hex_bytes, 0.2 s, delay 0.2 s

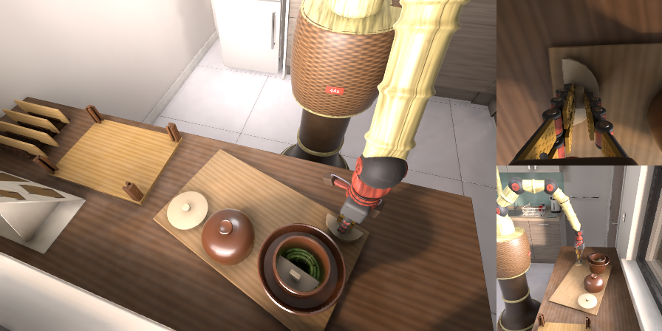R 223 679 264, 0 100 -1, -58 -1 -81, 14. Base. Camera 1536, -5 82 58, 100 7 0

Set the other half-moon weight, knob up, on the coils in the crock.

7F98416DC803813AEFFFF800800800
